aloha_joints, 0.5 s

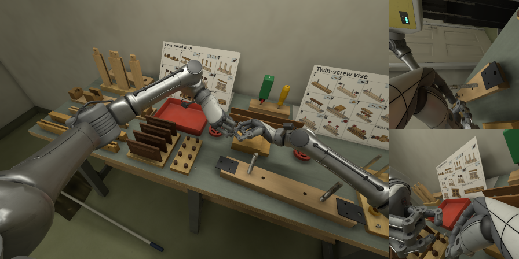R joints 37 43 -47 97 96 -29 37, 645 -47 930, -27 89 -37, 96 26 -8, 0, tips 19 46 122, 19 60 123, 7 48 70, -11 46 62. L joints 59 28 -46 74 119 -81 -134, 642 -31 963, 17 -74 -64, 96 28 -7, 8, tips 17 -33 123, 19 -68 124, 7 -47 80, -11 -43 71. Torso joints 770. Base. Head 11 46. Camera 136 14 1470, 68 13 -72, 18 -98 0
[1.037, 0.497, -0.798, 1.283, 2.086, -1.419, -2.343, 0.08, 0.017, -0.033, 0.123, 0.019, -0.068, 0.124, 0.007, -0.047, 0.080, -0.011, -0.043, 0.071, 0.650, 0.757, -0.812, 1.700, 1.680, -0.501, 0.649, 0.00, 0.019, 0.046, 0.122, 0.019, 0.060, 0.123, 0.007, 0.048, 0.070, -0.011, 0.046, 0.062, 0.770, 0.000, 0.000, 0.000, 0.186, 0.800]

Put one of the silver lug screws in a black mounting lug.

[1.016, 0.446, -0.766, 1.182, 2.107, -1.458, -2.454, 0.08, 0.017, -0.033, 0.123, 0.019, -0.068, 0.124, 0.007, -0.046, 0.079, -0.011, -0.043, 0.071, 0.650, 0.758, -0.812, 1.700, 1.680, -0.501, 0.649, 0.00, 0.020, 0.051, 0.120, 0.020, 0.055, 0.121, 0.007, 0.048, 0.070, -0.011, 0.046, 0.062, 0.770, 0.000, 0.000, 0.000, 0.186, 0.800]
